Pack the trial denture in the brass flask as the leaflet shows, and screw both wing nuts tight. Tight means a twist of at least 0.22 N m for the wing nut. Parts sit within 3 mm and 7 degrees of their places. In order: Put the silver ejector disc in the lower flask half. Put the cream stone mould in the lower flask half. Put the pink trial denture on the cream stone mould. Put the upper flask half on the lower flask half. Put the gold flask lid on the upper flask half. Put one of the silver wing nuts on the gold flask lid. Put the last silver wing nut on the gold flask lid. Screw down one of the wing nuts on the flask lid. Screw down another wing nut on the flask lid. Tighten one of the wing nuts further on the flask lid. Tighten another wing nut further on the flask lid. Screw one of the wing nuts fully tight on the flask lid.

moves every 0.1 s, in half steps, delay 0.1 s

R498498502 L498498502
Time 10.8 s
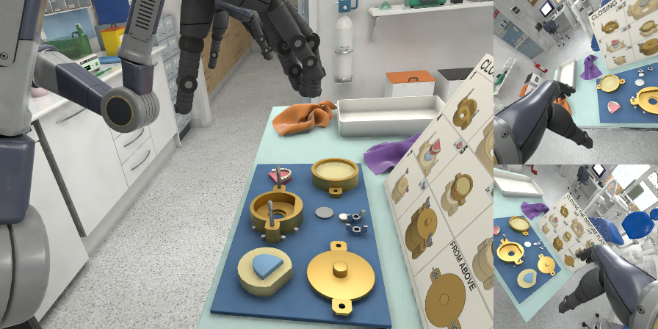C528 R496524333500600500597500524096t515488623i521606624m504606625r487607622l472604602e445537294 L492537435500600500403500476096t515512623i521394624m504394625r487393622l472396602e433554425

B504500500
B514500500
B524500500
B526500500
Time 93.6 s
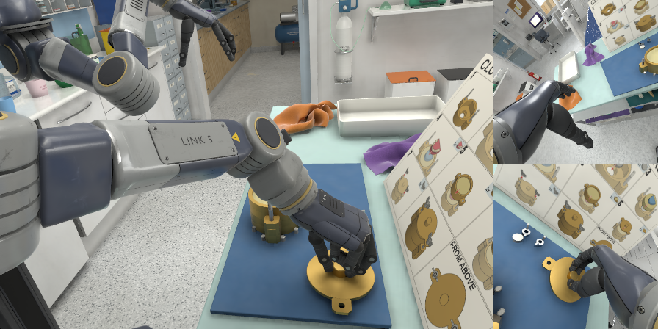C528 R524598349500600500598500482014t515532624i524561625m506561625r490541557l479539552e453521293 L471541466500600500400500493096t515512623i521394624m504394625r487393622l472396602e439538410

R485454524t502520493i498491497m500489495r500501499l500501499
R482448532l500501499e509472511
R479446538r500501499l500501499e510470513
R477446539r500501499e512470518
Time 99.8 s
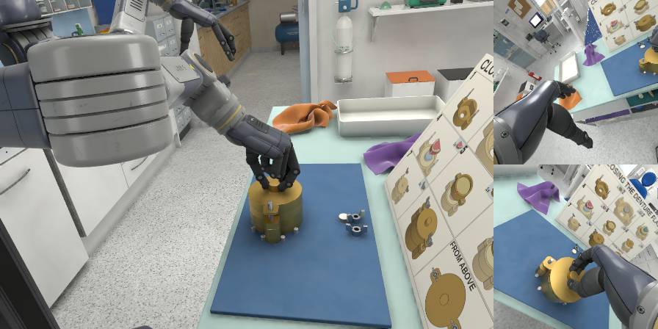C528 R503584389502600499599498486013t515532624i524561625m507561625r490543556l478542551e469517316 L471541466500600500400500493096t515512623i521394624m504394625r487393622l472396602e439538410

R501494506
R499494506
R497494508
hold
R495494505
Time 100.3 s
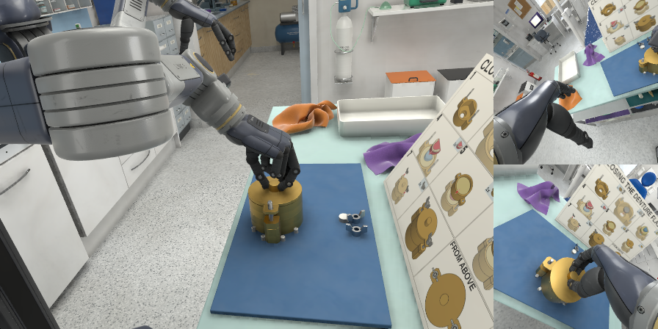C528 R503584389502600499599497485013t515532624i523560625m507561625r490543556l478542551e470516317 L471541466500600500400500493096t515512623i521394624m504394625r487393622l472396602e439537410

R494494503
R494494501
R496496499
R498496500
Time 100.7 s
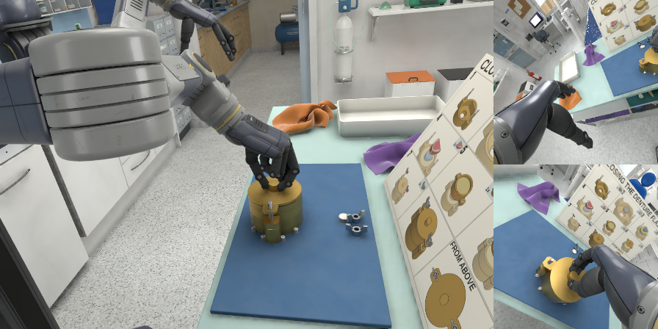C528 R502584389503600499599497486013t515532624i524560625m507561625r490543556l478542551e470516316 L471541466500600500400500493096t515512623i521394624m504394625r487393622l472396602e439537410

R498498500
hold
hold
hold
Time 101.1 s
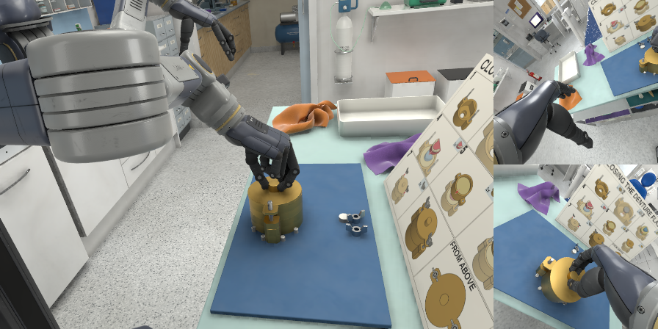C528 R503584389503600499599497486013t515532624i524560625m507561625r490543556l478542551e469516316 L471541466500600500400500493096t515512623i521394624m504394625r487393622l472396602e439537410

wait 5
Rt502518494i499493497m499489495
R498500502t501509498i500497499m499495498
Rt499500500i499500500m500501500
Rt500498500i500502500m501502500
Rt500497500i500503500m501503500
Rt500497500i500504500m500503500
Rt500495500i500505500m500506500r500499502l500499502
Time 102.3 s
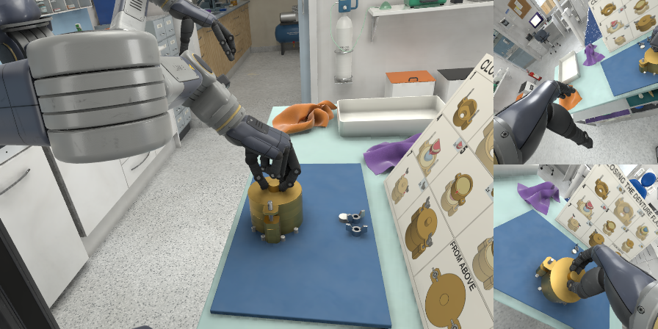C528 R503584389503600499599497486019t515529624i524563625m507564626r490543556l478542551e469516316 L471541466500600500400500493096t515512623i521394624m504394625r487393622l472396602e439537410

Rt500494500r500499503l500499503
Rm500503500r500498507l501498506
Rt500496500r500500505l500500504
Rr500499503l500500502
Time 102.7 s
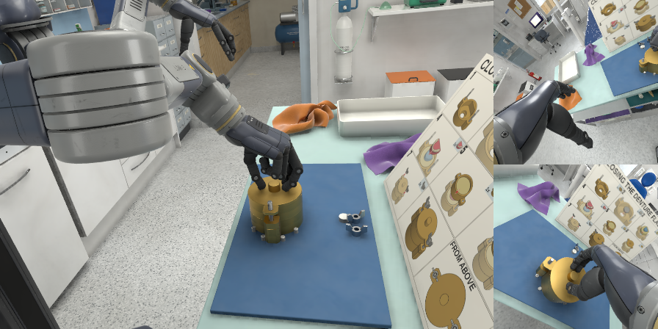C528 R503584389503600499599497486029t515524624i524567625m507569626r490541561l478540555e469516316 L471541466500600500400500493096t515512623i521394624m504394625r487393622l472396602e439537410

R498498500r500500502l500500502
Rt500499500i500501500r500500502
R498496502t499500500r500500502
R498494502t500502500r500500502l501500501
R498486502l501500501
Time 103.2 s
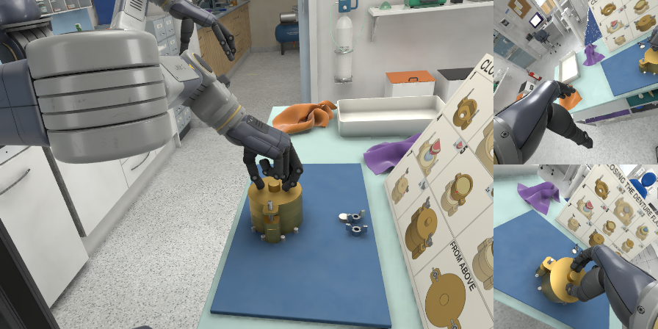C528 R503584389503600500599497486031t515523624i524568625m507569626r490541564l478540558e469516316 L471541466500600500400500493096t515512623i521394624m504394625r487393622l472396602e439537410

R498474500t500502500
R502466498500504500500l500499501
R510464499500512500500
R523470497500522500500e507486523
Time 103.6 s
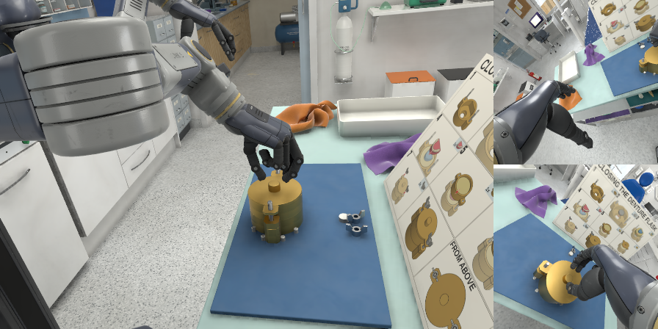C528 R503578388503600500599497483029t515525624i524568625m507569626r490541565l479539559e469514316 L471541466500600500400500493096t515512623i521394624m504394625r487393622l472396602e439537410

R537478495500534500500e512488532
R550492490500546500500e517498543
R558508487500556502500
R562522488500560502500
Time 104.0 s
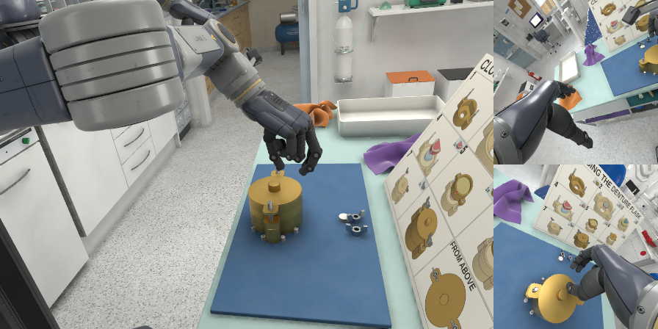C528 R513575386502600499589498455028t515525624i524568625m507569626r490541565l478539559e471512322 L471541466500600500400500493096t515512623i521394624m504394625r487393622l472396602e439537410

R564532488500562500500
R562542488500560498500e518534567
R562548488502558498500
R556548487502554500500
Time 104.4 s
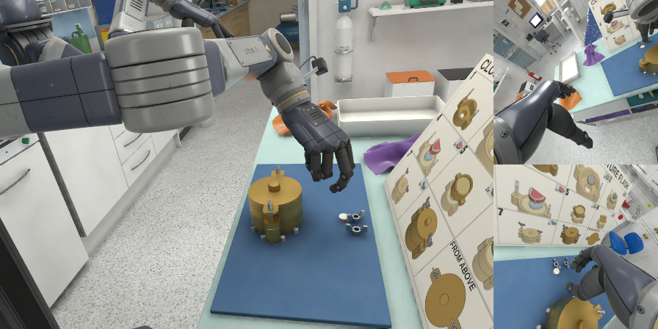C528 R528583384500600499559499419028t515525624i524568625m507569626r490541565l478539559e476519335 L471541466500600500400500493096t515512623i521394624m504394625r487393622l472396602e439538410

R546544490500546500500
R533532494500532498500
R521520497500520498500
R508508497500510498500
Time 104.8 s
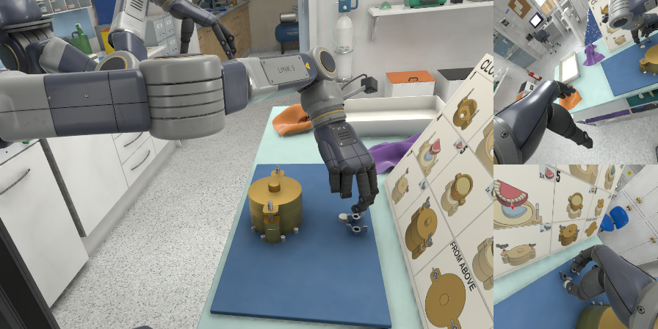C528 R537592382499600500531500405028t515525624i524568625m507569626r490541565l478539559e477528349 L471541466500600500400500493096t515512623i521394624m504394625r487393622l472396602e439538410

R500502498
hold
hold
R498498500
hold
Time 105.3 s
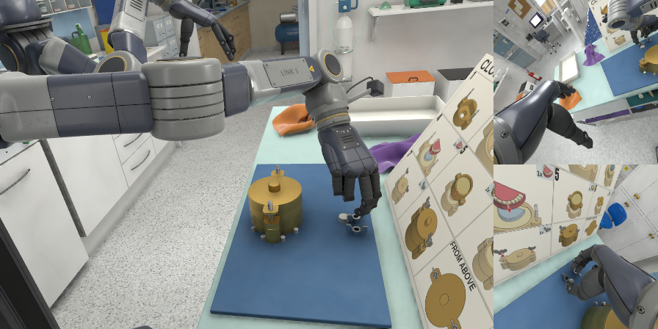C528 R538593381500600500529500404028t515525624i524568625m507569626r490541565l478539559e477529351 L471541466500600500400500493096t515512623i521394624m504394625r487393622l472396602e439538410

hold
R498506502t500503500i500497500m500497499
R498516502500502500500t501508498m499495498
R496526501t500502500i500498500m500497500
R496530499t501508498i499497499m500496499l500500499
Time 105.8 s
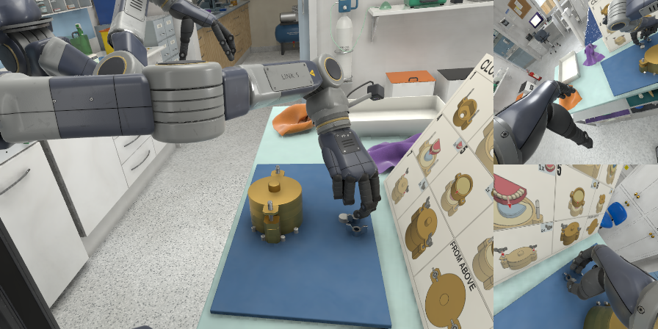C528 R538596382500600500528500404021t516530623i524566625m506565624r490541565l478539559e477530352 L471541466500600500400500493096t515512623i521394624m504394625r487393622l472396602e439538410

R498524500t501517495i499492498m500492497r500500497l501501498
R498514500t500501500i500499500m500499500r500499500l501500500e499504510
R496506499t499491503i501503501m500504502r500499501l500500501
Rt499488503m500506502r500500502
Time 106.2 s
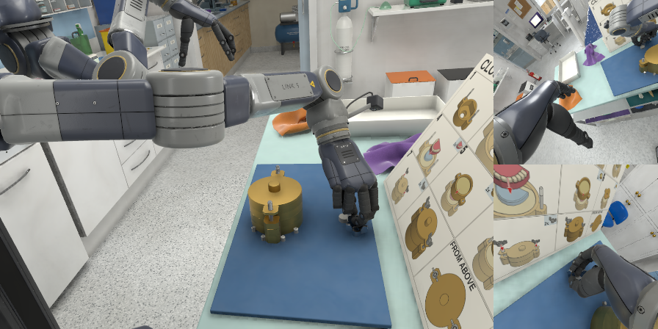C528 R538601382500600500528500404011t516536622i523563624m506562624r490540565l479539559e477533353 L471541466500600500400500493096t515512623i521394624m504394625r487393622l472396602e439537410

Rt499493502i500502501m500504502
Rt500499500
Rm500504502
hold
R498502498t500502500i500498500m500502502
Rt500505500i500494500m500496501
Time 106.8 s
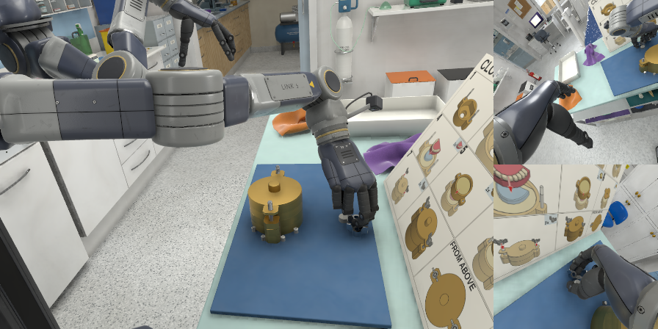C528 R538601382500600500528500404022t515528624i524566626m506564625r490540566l478539559e477532354 L471541466500600500400500493096t515512623i521394624m504394625r487393622l472396602e439537410

Rt500505500m500496500
Rt500505500i500494500m500494500
Rt500505500i500494500m500494500
Rt500503500i500494500m500494500
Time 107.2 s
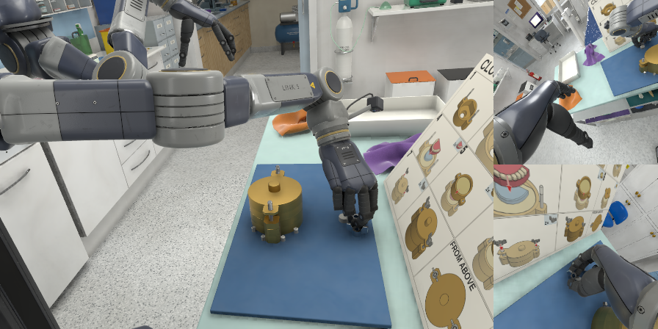C528 R539601381500600500528500404011t515533625i524559626m506559626r490540566l478539559e476533354 L471541466500600500400500493096t515512623i521394624m504394625r487393622l472396602e439537410

Rt500504499i500498499m500498499
Rt501508497i499497498m499497497r500500498l501500499
Rt501513495i498495497m499495496r500500497l501500497
Rt501512496
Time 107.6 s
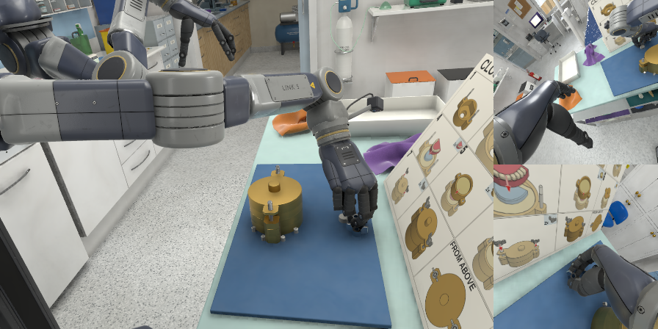C528 R539601381500600500528500404009t515534624i524558626m506558625r490540565l479539559e476533353 L471541466500600500400500493096t515512623i521394624m504394625r487393622l472396602e439537410

Ri499493498m500494498r500500497l501500497
Rr500500497
Rl500500498
Rr500500497l500500498
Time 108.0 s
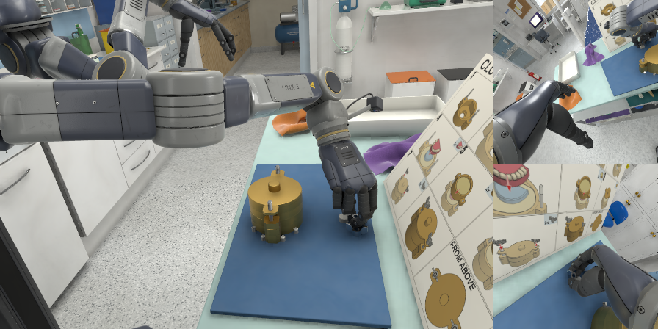C528 R538601381500600500528500404008t515535624i524558626m506558626r491540561l479539555e476533354 L471541466500600500400500493096t515512623i521394624m504394625r487393622l472396602e439537410

hold
R498498502r499501497l500501498
R498496502
R496488499t501509498i498494498l500501498
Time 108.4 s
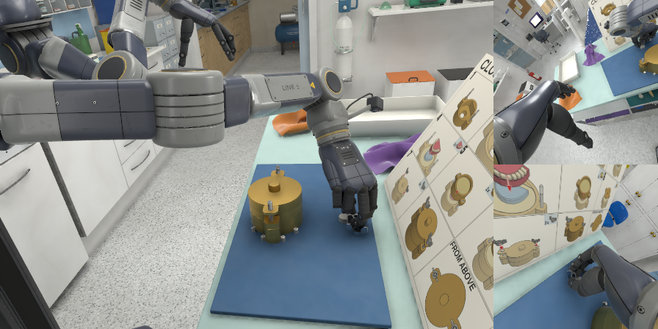C528 R538601382500600500528500404008t515535624i524558626m506558626r490541558l479540553e476533354 L471541466500600500400500493096t515512623i521394624m504394625r487393622l472396602e439537410

R496478499500498500500t501507498i498495498m500495498r500501499l500501499
R490470499500492500500
R480464495500482500500m500497498r500502499l500501499
R471462494500466500500t501509498
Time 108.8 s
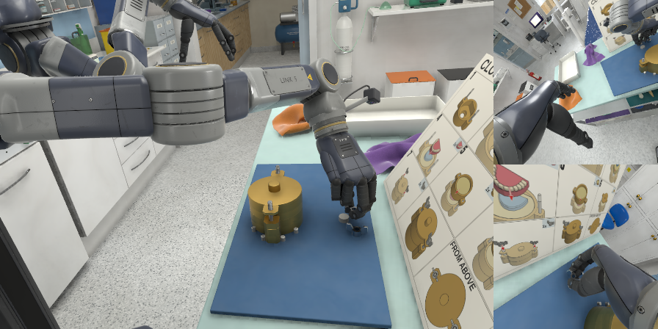C528 R537596382500600500532500405008t515534624i523558625m507556625r490542557l478541552e477530351 L471541466500600500400500493096t515512623i521394624m504394625r487393622l472396602e439537410

R459460491500450500500e496464419
R449460489500442500500e488458410
R443462489500438500500t500510497e481458413
R441466488500434500500t500511496i499494498m499496499
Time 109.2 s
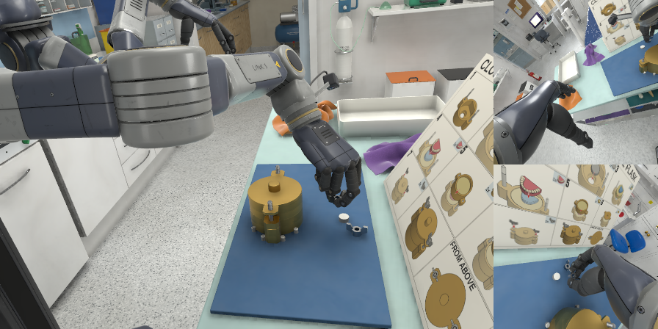C528 R528588379500600500566500425008t516534625i523558626m507557625r490543556l478542551e476522333 L471541466500600500400500493096t515512623i521394624m504394625r487393622l472396602e439537410

R441468490500432502500t500512496i499493498
R443470491500434502500e461472416
R443474491500434500500m500495498e454472419
R443478491500434500500e448480421
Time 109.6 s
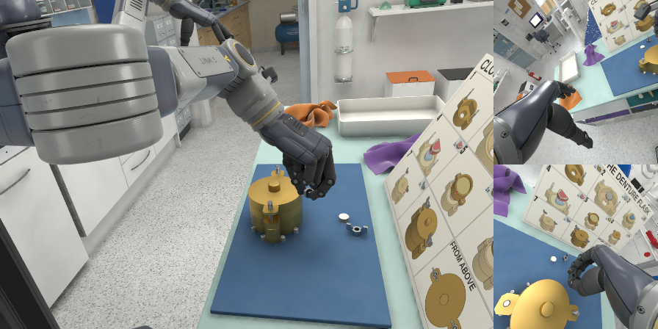C528 R515581377501600500595499468007t515535624i524558626m506557625r490543556l478542551e468515314 L471541466500600500400500493096t515512623i521394624m504394625r487393622l472396602e439537410

R441482490500434502500e443490424
R447486491502438502500e442494432
R455492492502446500500e447498445
R464496495500460500500e462500465
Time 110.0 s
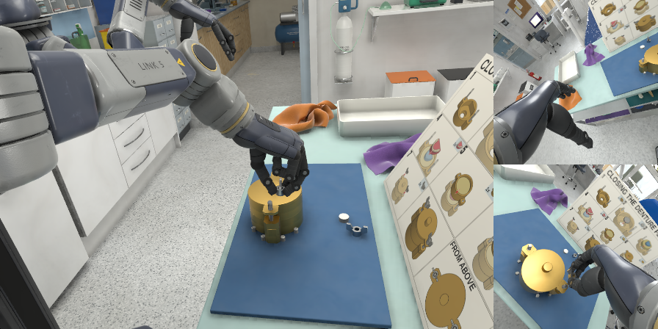C528 R504577374500600500599500516007t515535624i524558626m506557625r490543556l478542551e455511297 L471541466500600500400500493096t515512623i521394624m504394625r487393622l472396602e439537410

R476498497500474500500t500509498i499494498m500496498e475500479
R488500500500486500500t500507498
R494500501i499495498m500497498
hold
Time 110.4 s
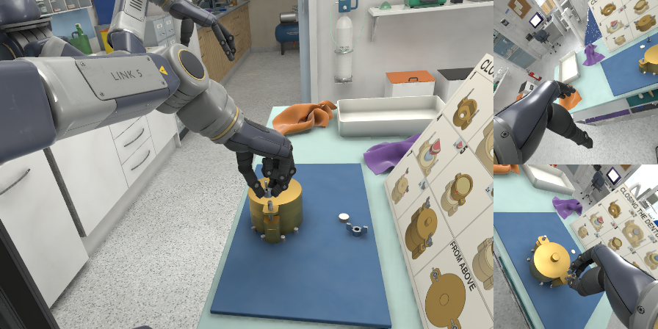C528 R499577374501600500594499534008t515534624i524557626m506557625r490543556l478542551e449511291 L471541466500600500400500493096t515512623i521394624m504394625r487393622l472396602e439537410

R498498500502500502500
hold
hold
hold
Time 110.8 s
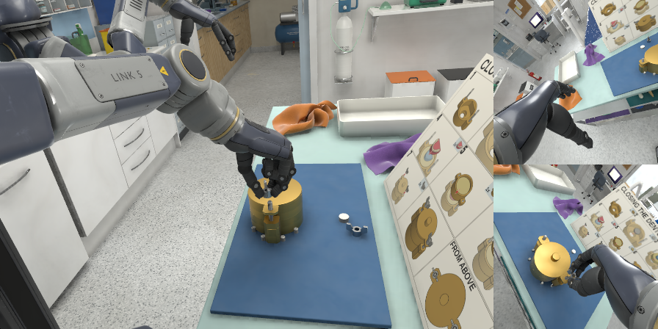C528 R499577373500600500594500534008t515534624i524557625m506557625r490543556l478542551e448511291 L471541466500600500400500493096t515512623i521394624m504394625r487393622l472396602e439537410

R498502502502500500500
R500504500504500501500
R500506498506500501500
R500508500506500501500
R500510500
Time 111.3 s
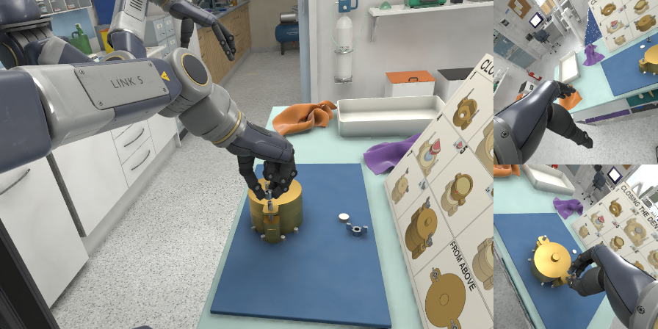C528 R500579373499600503594500534008t515534624i524557625m506557625r490543556l478542551e447513290 L471541466500600500400500493096t515512623i521394624m504394625r487393622l472396602e439537410

R498510502
R498512502
R498512502
R498510502
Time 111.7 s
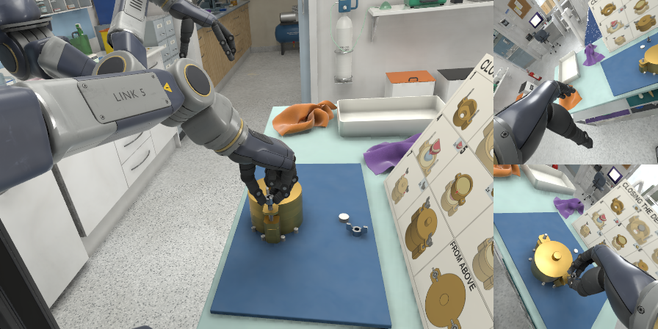C528 R500581373499600505594499534008t515534624i524557625m506557625r490543556l478542551e447516289 L471541466500600500400500493096t515512623i521394624m504394625r487393622l472396602e439537410

R496506501
hold
R498500502
hold
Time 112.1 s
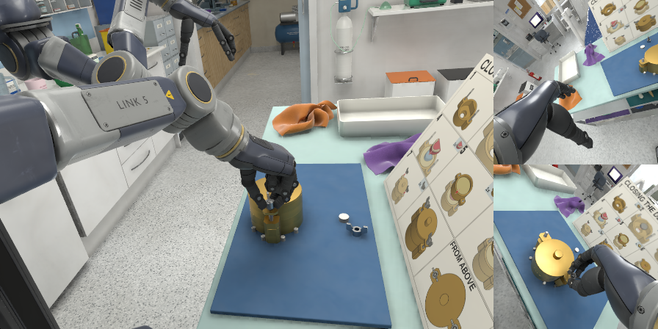C528 R500583373499600505594499534008t515534624i524558625m506557625r490543556l478542551e448517289 L471541466500600500400500493096t515512623i521394624m504394625r487393622l472396602e439537410

Rm500498500
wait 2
Rt500504499i499497499m500499499
Rt500501500i500499500m500500499
Rt500498500i500502500m500502500
Rt500497500i500503500m500503500
Rt500496500i500504500m500504500
Rt500493500i500508500m500508500r500499502l500499501
Ri500508500m500508500r500498504l501497503
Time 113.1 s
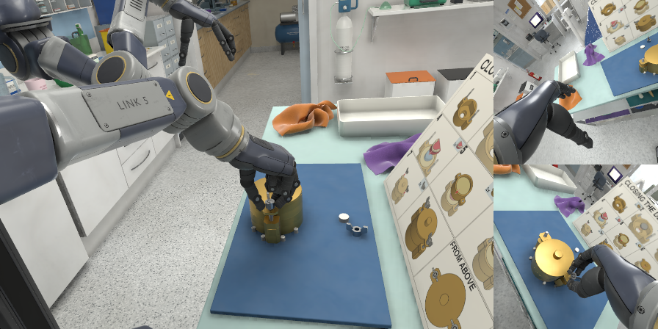C528 R500583373499600505594499534016t515530625i524562626m506561625r490543556l478542551e448517289 L471541466500600500400500493096t515512623i521394624m504394625r487393622l472396602e439537410

Ri500505500r500499503l501498505
Rr500499506
Rl500500502
Rr500499505l500501503
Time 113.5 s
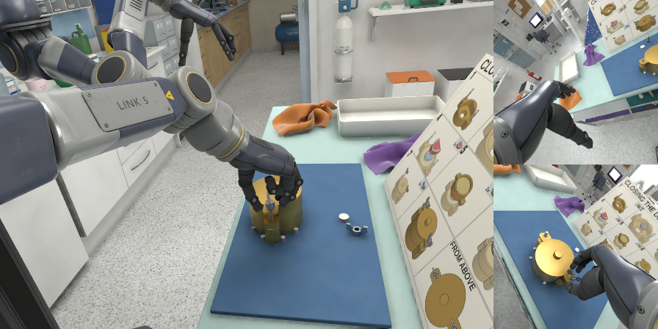C528 R500583373499600505594499534027t515525624i524568626m506568625r490541562l479539556e448517289 L471541466500600500400500493096t515512623i521394624m504394625r487393622l472396602e439537410

R498496500r500500502
Rr500500502l500500502
R498492502l500500501
R498484502
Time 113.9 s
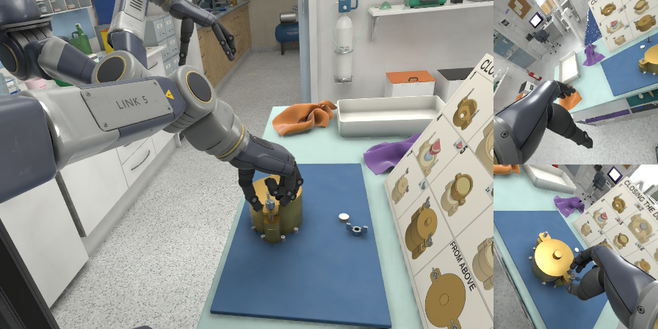C528 R500583373499600505594499534028t515525624i524568626m506568625r490540566l478540558e448517289 L471541466500600500400500493096t515512623i521394624m504394625r487393622l472396602e439537410

R498476502l501500501
R506470501500494500500
R520466501500484500500e497474504
R536476501498470500500e503484506
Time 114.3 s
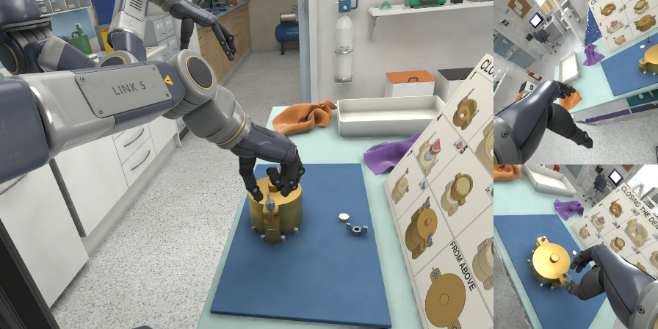C528 R501577373499600505593499537028t515525624i524568626m506568625r490540566l479540559e447514289 L471541466500600500400500493096t515512623i521394624m504394625r487393622l472396602e439537410

R552492503498458500500e513514508
R564514502498452500500
R573534499498446498500
R575546500499442496500
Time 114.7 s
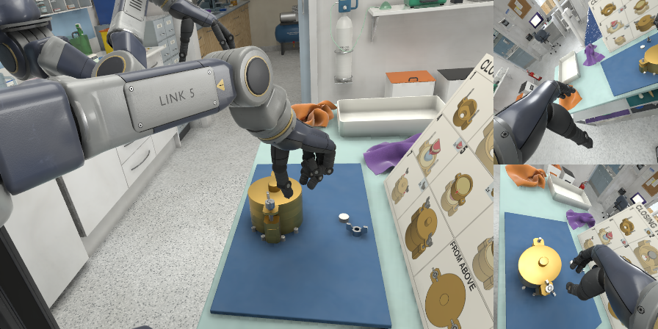C528 R517579373497600502572500569028t515525624i524568626m506568625r490540566l479540559e452521292 L471541466500600500400500493096t515512623i521394624m504394625r487393622l472396602e439537410

R573550499497444496500
R565550498497448496500
R557544499499454496500
R542532499499464496500
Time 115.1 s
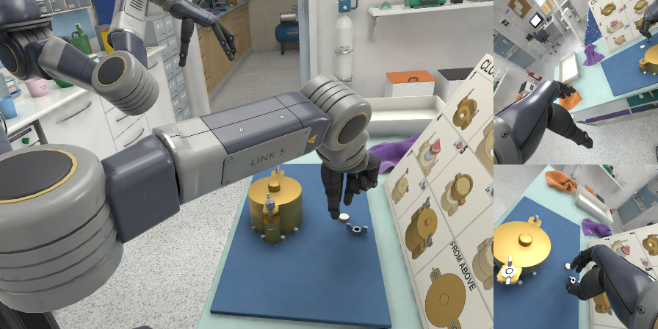C528 R530589373498600500543500590028t515525624i524568626m506568625r490540566l479540559e459534300 L471541466500600500400500493096t515512623i521394624m504394625r487393622l472396602e439537410

R526520499499476496500e525510540
R514510500498488498500
hold
R498498500500500498500
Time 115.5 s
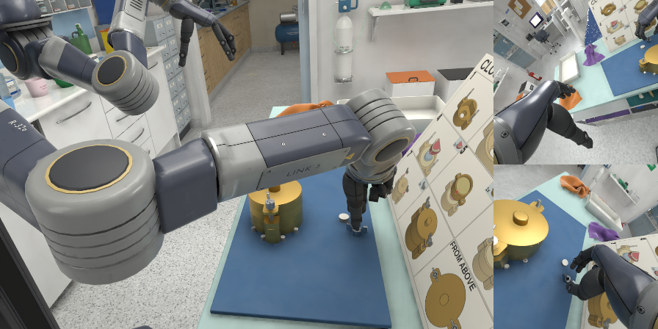C528 R536594372499600500529500596028t515525624i524568626m506568625r490540566l479540559e465538309 L471541466500600500400500493096t515512623i521394624m504394625r487393622l472396602e439537410

hold
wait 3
R498498502
hold
hold
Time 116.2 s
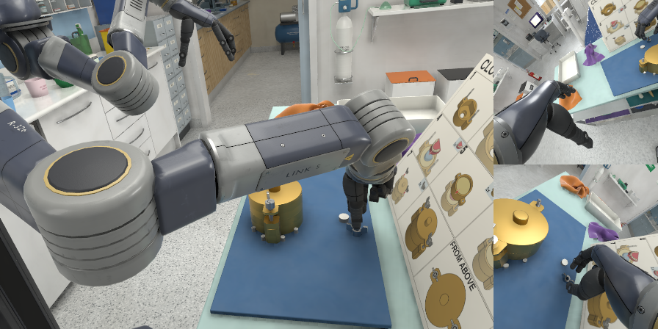C528 R536594372500600500529500596028t515525624i524568626m506568625r490540566l479540559e465538309 L471541466500600500400500493096t515512623i521394624m504394625r487393622l472396602e439537410

R498500502500506500500
R498504502500512500500
R500512502500516500500
R500518502500518500500
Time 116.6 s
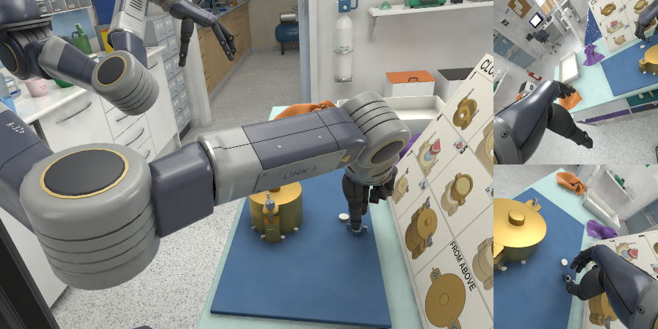C528 R537594372500600500535500594028t515525624i524568626m506568625r490540566l479540559e464538308 L471541466500600500400500493096t515512623i521394624m504394625r487393622l472396602e439537410

R497524504500512500500
R498526502500506500500
R498518502
R498508502
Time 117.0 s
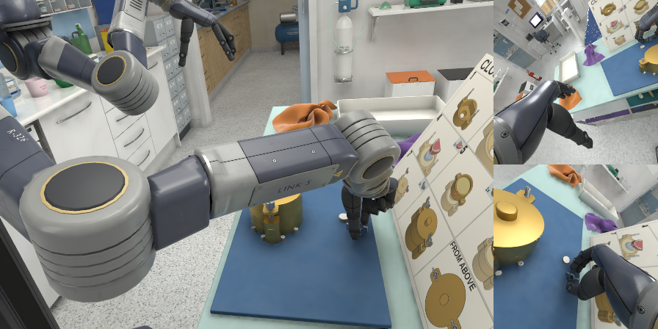C528 R537600373500600500542500591028t515525624i524568626m506568625r490540566l479540559e463541308 L471541466500600500400500493096t515512623i521394624m504394625r487393622l472396602e439537410

R498502502
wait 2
Rt500506500i500494500m500496500
hold
Rt500505500i500494500m500496500
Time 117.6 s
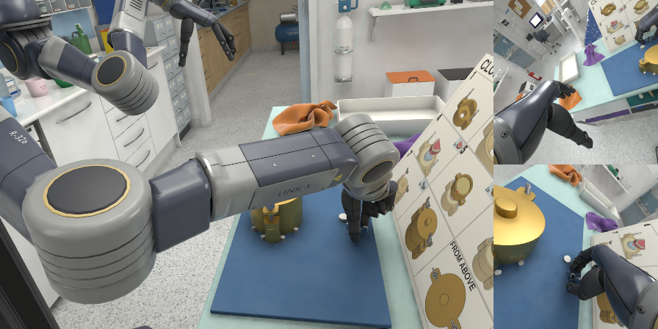C528 R537601373500600500542500591025t515526625i524567626m506567625r490540566l479540559e463541308 L471541466500600500400500493096t515512623i521394624m504394625r487393622l472396602e439537410

Rt500505500i500494500m500495500
Rt500505500i500494500
Rt500505500i500493500m500495500
Rt500500499i499498499m500495500
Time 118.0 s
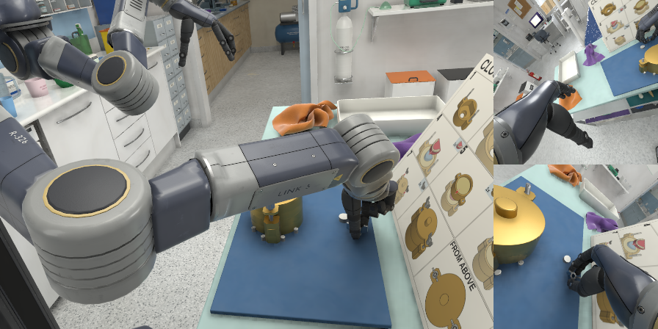C528 R537601373500600500542500591012t515533625i524559626m506561625r490540566l479540559e463541308 L471541466500600500400500493096t515512623i521394624m504394625r487393622l472396602e439537410

Rm500495500
Rt500504499i499496499m500500499
Rt501510498i499494499m500500499r500500498l500500499
Rt501513498i499493499m500499499r500500497l500500497
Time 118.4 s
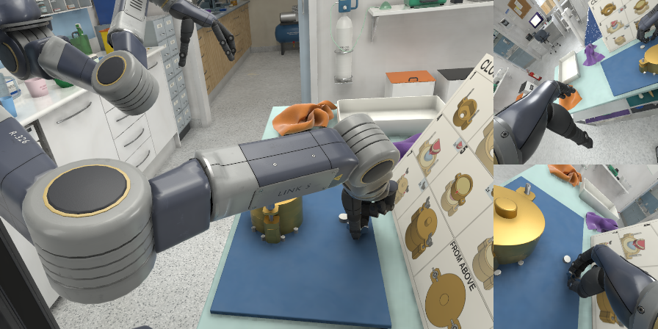C528 R537601373500600500542500591010t515532624i524557626m506557625r490540566l479540559e463541308 L471541466500600500400500493096t515512623i521394624m504394625r487393622l472396602e439537410

Rt501511497m500497499r500500497
Ri499494498m500496498r500500497l501500498
Rt502509497r500500497l501501498
Rt503509498r500500497l501501498
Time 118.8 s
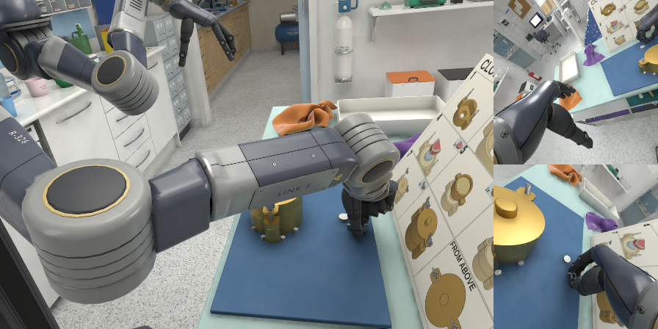C528 R537601373500600500542500591007t514535624i524556626m506559625r490540563l479540556e463541308 L471541466500600500400500493096t515512623i521394624m504394625r487393622l472396602e439537410

R496496501
R496490501r500500497l500500498
R496484501
R491476507r500501497l500500498
